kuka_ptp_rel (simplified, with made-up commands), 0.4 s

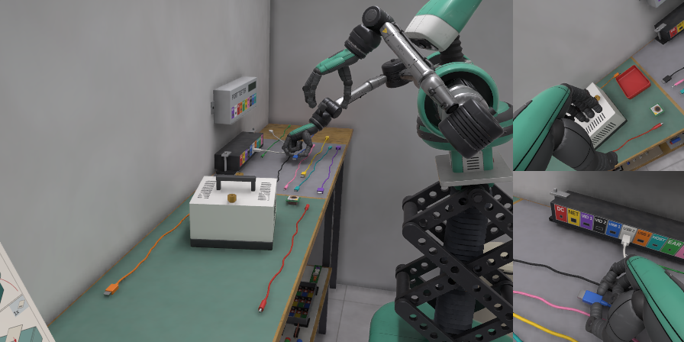R joints 99 63 -108 114 -126 32 -101, 537 -137 20, -1 46 -89, 100 1 0, 4, tips 18 33 107, 18 59 108, 7 43 64, -10 41 57, -21 41 52. L joints -30 84 85 131 94 -96 36, 373 332 308, 0 0 -100, -100 0 0, 61, tips 15 -9 125, 21 -85 126, 4 -85 125, -12 -86 122, -27 -87 110. Torso joints 193. Base. Camera 218 1621 538, 24 -92 -30, -97 -26 1

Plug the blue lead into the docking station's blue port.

R: PTP_REL {A1 0.79, A2 0.79, A3 0.58, A4 1.47, A5 0.34, A6 1.48, A7 0.47}
R: GRIP(0.0)
R: SET_thumb({thumb_x -0.1, thumb_y 3.1, thumb_z -1.3})
R: SET_index({index_x 0.9, index_y -4.0, index_z -1.7})
R: SET_middle({middle_x 0.0, middle_y 1.0, middle_z -2.3})
R: SET_ring({ring_x -0.8, ring_y 1.8, ring_z -1.8})
R: SET_little({little_x -0.4, little_y 1.1, little_z -1.3})
L: PTP_REL {A1 0.03, A2 -0.05, A3 0.03, A4 0.04, A5 0.02, A6 -0.03, A7 -0.01}
L: GRIP(60.7)
